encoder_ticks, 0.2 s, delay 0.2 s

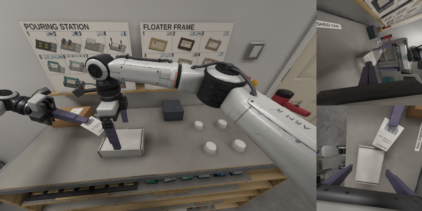R joints 100 -3 -89 67 99 -94 -11, 472 72 950, 0 0 -100, 99 -15 0, 128. L joints 77 45 -71 49 142 -98 -10, 539 224 976, -16 -89 -42, -20 -39 90, 0. Torso joints 304. Base. Head -12 35. Camera 156 -17 1290, 80 -16 -58, -20 -98 0
3186,2011,1036,2806,3177,975,1924,128,2927,2558,1236,2602,3664,938,1938,0,304,0,0,2048,1917,2452

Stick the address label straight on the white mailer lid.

3186,2007,1034,2804,3174,976,1925,128,2945,2562,1208,2533,3672,858,1881,0,305,0,0,2048,1918,2452
